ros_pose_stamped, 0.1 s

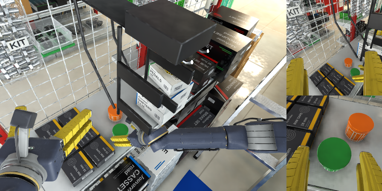R 668 107 60, 72 25 -65, 32 -95 0, 95. L 579 333 470, 81 -50 -31, -53 -85 -1, 110. Camera 280 334 836, 51 -42 -75, -55 -83 9
right_pose: {position: {x: 0.6683, y: 0.1069, z: 0.0603}, orientation: {x: -0.895, y: -0.147, z: -0.414, w: 0.069}}
right_gripper: {position: 0.0951}
left_pose: {position: {x: 0.5788, y: 0.3333, z: 0.4696}, orientation: {x: 0.776, y: -0.226, z: 0.568, w: 0.158}}
left_gripper: {position: 0.1101}

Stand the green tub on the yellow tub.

right_pose: {position: {x: 0.6845, y: 0.1105, z: 0.0426}, orientation: {x: -0.900, y: -0.149, z: -0.404, w: 0.066}}
right_gripper: {position: 0.0822}
left_pose: {position: {x: 0.5788, y: 0.3334, z: 0.4697}, orientation: {x: 0.775, y: -0.226, z: 0.568, w: 0.158}}
